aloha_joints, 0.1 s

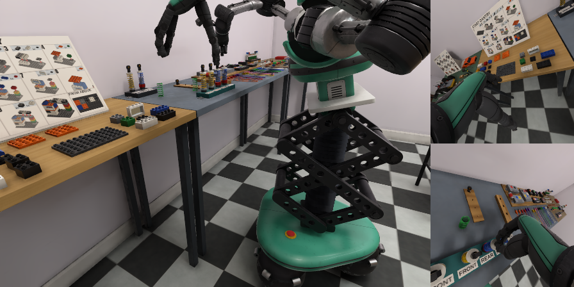R joints 140 39 -114 117 87 -103 132, 489 -173 936, 0 0 -100, 46 -89 0, 7, tips 14 34 124, 23 55 126, 6 58 125, -10 41 57, -22 41 51. L joints 119 114 -68 130 92 -89 27, 362 432 1020, -1 -1 -100, -98 -19 1, 96, tips 15 12 123, 21 -106 124, 4 -106 125, -13 -107 122, -28 -104 102. Torso joints 149. Base. Camera 139 951 1042, 29 -87 -41, -95 -30 -3
[2.082, 1.988, -1.185, 2.272, 1.607, -1.545, 0.475, 1.00, 0.015, 0.012, 0.123, 0.021, -0.106, 0.124, 0.004, -0.106, 0.125, -0.013, -0.107, 0.122, -0.028, -0.104, 0.102, 2.444, 0.674, -1.993, 2.038, 1.515, -1.800, 2.305, 0.07, 0.014, 0.034, 0.124, 0.023, 0.055, 0.126, 0.006, 0.058, 0.125, -0.010, 0.041, 0.057, -0.022, 0.041, 0.051, 0.149, 0.000, 0.000, 0.000]

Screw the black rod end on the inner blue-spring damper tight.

[2.082, 1.988, -1.183, 2.274, 1.609, -1.547, 0.477, 1.00, 0.015, 0.012, 0.123, 0.021, -0.106, 0.124, 0.004, -0.106, 0.125, -0.013, -0.107, 0.122, -0.028, -0.104, 0.102, 2.456, 0.775, -1.983, 2.138, 1.409, -1.699, 2.071, 0.12, 0.014, 0.032, 0.124, 0.024, 0.057, 0.126, 0.006, 0.061, 0.125, -0.010, 0.041, 0.057, -0.021, 0.041, 0.051, 0.149, 0.000, 0.000, 0.000]
